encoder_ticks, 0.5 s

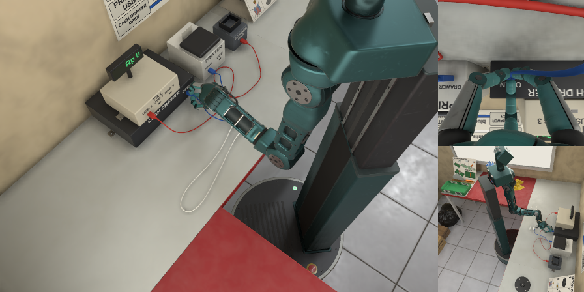R joints 46 -3 106 -34 -75 -46, 352 -360 840, 58 -55 -60, 81 42 40, 6, tips 0 -9 152, 8 5 152, -14 8 151. Torso joints 690. Base. Camera 305 487 1918, -2 -50 -87, -100 9 -3
2573,2018,3253,1664,1199,1528,6,0,-9,152,8,5,152,-14,8,151,690,0,0,2048

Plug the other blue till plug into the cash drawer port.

2572,2020,3251,1663,1200,1530,18,0,-18,153,14,9,153,-15,8,153,689,0,0,2048
